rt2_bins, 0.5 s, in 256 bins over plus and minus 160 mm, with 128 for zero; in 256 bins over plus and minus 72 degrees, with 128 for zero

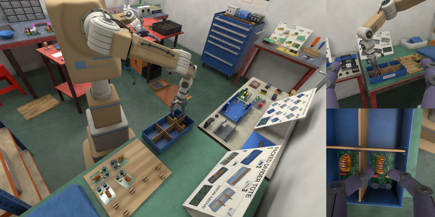R 395 -281 71, -14 -11 -98, -32 95 -6, 22, tips 0 -19 146, 0 20 147. L 348 107 386, 0 -100 -7, -100 0 -1, 126, tips 0 75 146, 0 -74 147. Base. Camera -58 -823 812, 38 59 -71, 89 -43 12

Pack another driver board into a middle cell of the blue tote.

0 82 113 153 129 126 78 204 128 126 128 128 129 128 128 128 128 128 128 128 0 128 128 128 128 128 128 128 128 128
